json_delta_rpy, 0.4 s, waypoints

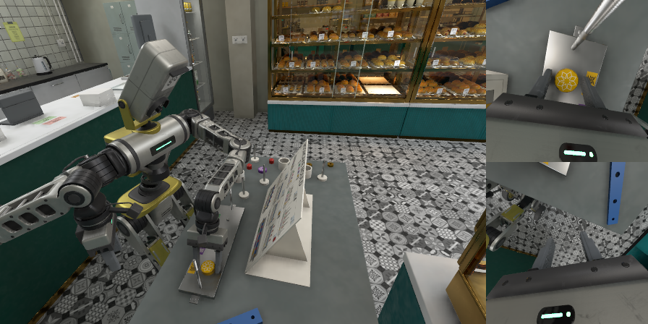R 294 -360 1043, 0 0 -100, 78 -62 0, 49. L 421 -193 880, 10 -33 -94, -96 -29 0, 57. Base. Camera 783 -521 1529, -46 72 -52, 86 51 -6

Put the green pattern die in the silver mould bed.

{"right": {"position": {"x": 0.1, "y": -0.1, "z": 0.2}}, "left": {"position": {"x": 0.7, "y": 15.0, "z": 35.6}, "rotation": {"roll": 0.6, "pitch": 0.1, "yaw": 1.0}}, "base": {"forward": -0.2, "left": 0.0, "turn_left": 0.0}}
